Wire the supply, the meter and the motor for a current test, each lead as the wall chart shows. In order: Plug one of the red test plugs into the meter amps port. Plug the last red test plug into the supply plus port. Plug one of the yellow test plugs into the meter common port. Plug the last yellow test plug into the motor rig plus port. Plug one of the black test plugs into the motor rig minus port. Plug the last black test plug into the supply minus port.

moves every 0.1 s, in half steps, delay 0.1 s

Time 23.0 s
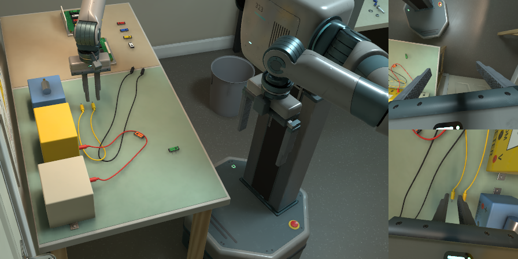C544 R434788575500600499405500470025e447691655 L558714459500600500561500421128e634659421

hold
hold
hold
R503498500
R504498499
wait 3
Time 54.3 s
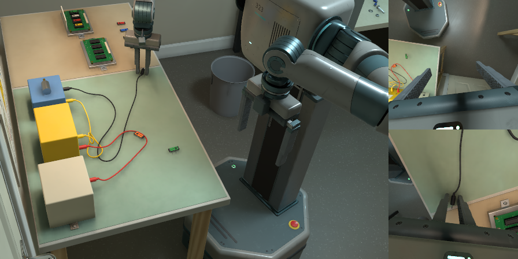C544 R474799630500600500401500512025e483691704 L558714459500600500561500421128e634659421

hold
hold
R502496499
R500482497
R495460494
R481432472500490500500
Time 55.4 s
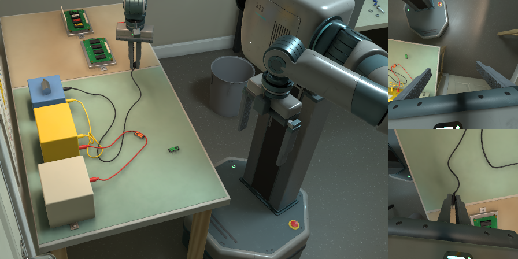C544 R466783617500600500400500496011e475690698 L558714459500600500561500421128e634659421

R446472357500442500500
R451480356500440500500
R458486352498436501500
R463488349498434501500e429482345
R473492348498432501500
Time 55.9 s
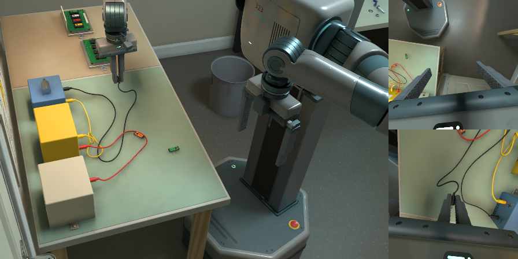C544 R454777586501600501411501454011e452686667 L558714459500600500561500421128e634659421

R482492347498432501500
R495494347498432501500
R502496346498432501500
R512498346498432501500e484500343
R519498348497434500500e495498344
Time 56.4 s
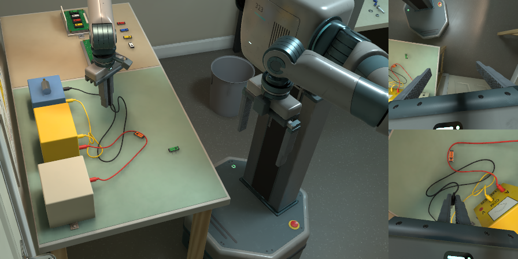C544 R450776553500600501445501416011e442684634 L558714458500600500561500421128e634659421

R529498348497434500500
R533500350498436501500
R540500350498438501500
R544504352498440501500
R547508352497444500500
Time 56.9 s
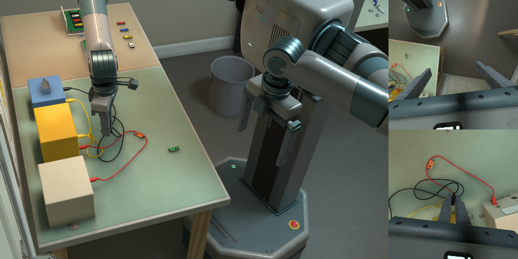C544 R455776520500600501491501400011e443685600 L558714458500600500561500421128e634660422

R548510351496446501500
R550522352497452500500e562528355
R546534357498458501500
R532552379498472501500
R515566405
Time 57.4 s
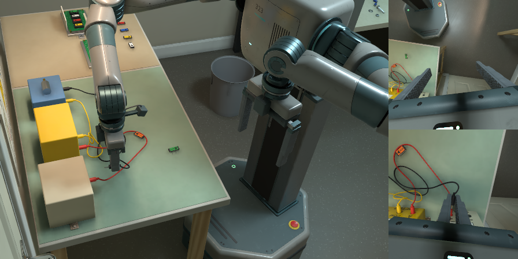C544 R465780487501600501530501404011e454690568 L558714458500600500561500421128e634659421

R493558439
R481540466
R480520488497502502500
hold
hold
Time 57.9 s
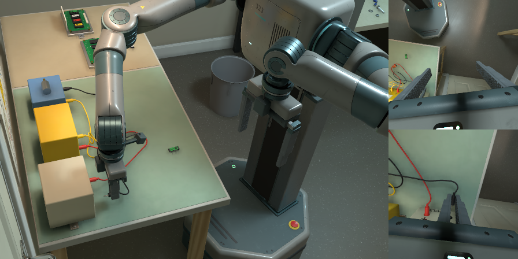C544 R465791473501600501536501407011e463699555 L558714458500600500561500421128e634659421

hold
hold
hold
hold
R499498506
hold
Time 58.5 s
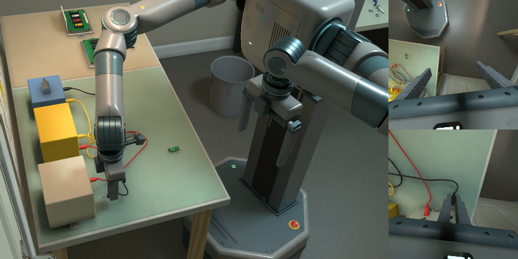C544 R464791473500600500535500406011e463699555 L559714458500600501561500421128e634659421

hold
R500498503
hold
hold
R492496499
R479496496
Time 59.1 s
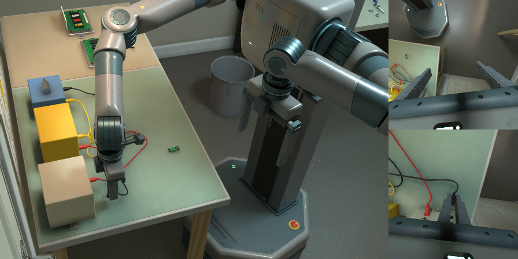C544 R464791473500600500535500406011e463699555 L559714458500600501561500421128e634659421

R471496492
R467498490
R470498491
R472498494498500501500
R482496496
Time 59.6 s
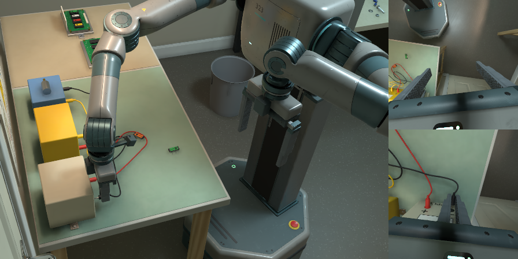C544 R458791471500600501535500406011e464700553 L558714458500600501561500421128e634659421

hold
hold
hold
hold
R492498499
R486498498
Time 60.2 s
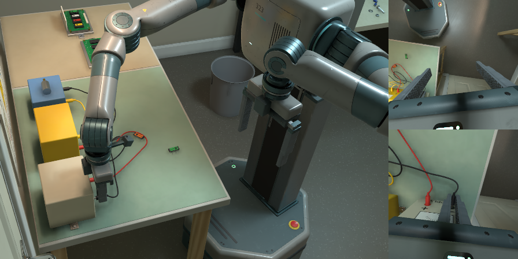C544 R456791471500600500535500406011e465700553 L559714458500600501561500421128e634659421

R479498496
R479498496
R478498494
R475500494
hold
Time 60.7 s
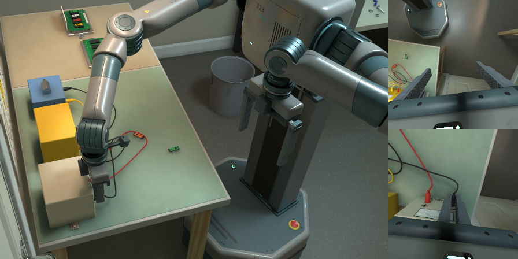C544 R454791470501600501535500406011e467701551 L559714458500600500561500421128e634659421

hold
R493500501
R501500504
R504500505
hold
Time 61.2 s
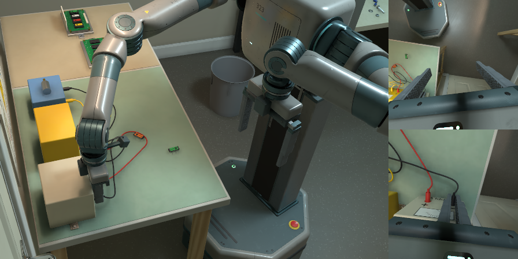C544 R454791470500600500535500406011e467701551 L558714458500600501561500421128e634659421

hold
hold
hold
hold
R501498504500500500514
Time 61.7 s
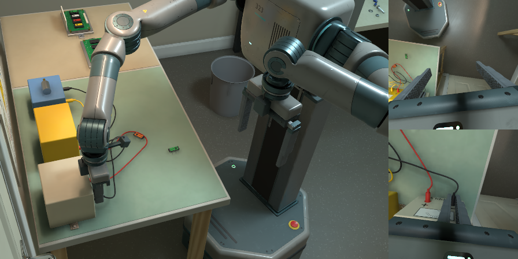C544 R454791470500600500535500406011e466701552 L558714458500600501561500421128e634659421

R501496504500500500521
R504480505
R510462510
R530446538500502500500
R550440570500506500500
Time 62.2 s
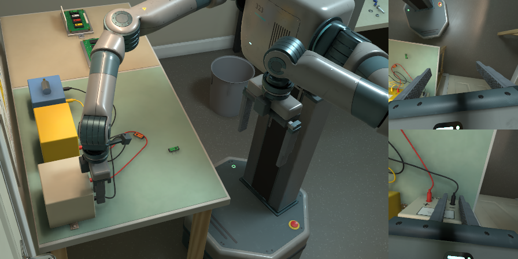C544 R455788471499600500535500406032e465699553 L559714458500600501561500421128e634659421

R558448607502520499500
R558462633500536497500
R553480649500550497500
R548490656500560497500e443472618
R541494656500564497500
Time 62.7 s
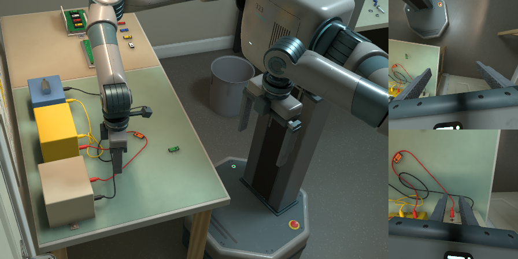C544 R467779494499600499514499401032e451689573 L558714458500600501561501421128e634659421

R536498657502568496500
R535502658502566496500
R532508658503564498500
R529514647502556499500
R525520633502548499500
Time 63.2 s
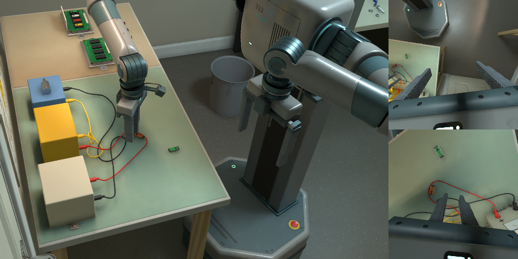C544 R474780527499600499467499406032e443686599 L558714458500600501561501421128e634659421

R519524599502534499500
R514526563502522499500e496514546
R506520531
R504510512502504499500
hold
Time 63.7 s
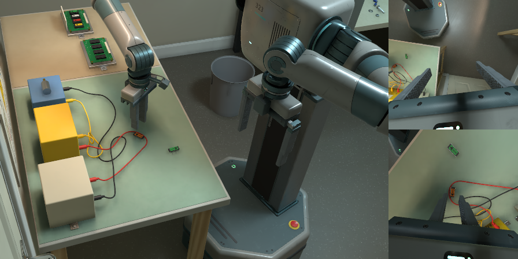C544 R477784543500600499448499414032e441689615 L558714458500600500561500421128e634659421

hold
hold
R500520503500494500494
R500542503500490500500
R500562503500488500500
R500564503500490500500
